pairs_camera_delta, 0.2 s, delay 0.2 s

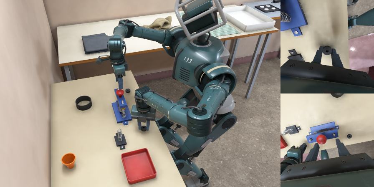R -104 -53 1189, 2 77 64, -28 -61 74, 55. L 18 164 1167, 2 78 63, 99 9 -14, 28. Base. Camera 1691, -1 -77 -63

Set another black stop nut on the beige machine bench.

R: position x=+1 y=+13 z=-16 rotation rx=-0.3 ry=-0.1 rz=+0.1 | L: position x=+0 y=+7 z=+6 rotation rx=+0.0 ry=-0.1 rz=+0.0 grip=-10 | base forward=+0 left=+0 turn_left=+0.0
